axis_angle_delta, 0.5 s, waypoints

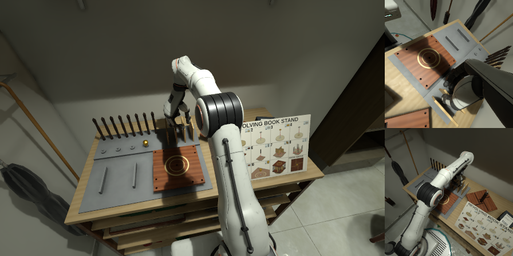R 686 54 991, 4 -40 -91, -26 88 -40, 22, tips 21 45 177, 34 88 178, 9 88 178, -14 57 94, -30 56 84. Base. Camera 24 141 1568, 72 -14 -67, -19 -98 0

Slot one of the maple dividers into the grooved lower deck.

position: 2.3 9.8 -1.9; rotation: 0.84 -0.35 -0.42 30.0; gripper: 2.2; thumb: 0.0 0.0 0.0; index: 0.0 -0.1 0.0; middle: 0.0 0.0 0.0; ring: 0.0 0.0 0.0; little: 0.1 0.0 0.0
base: 0.0 0.0 0.0
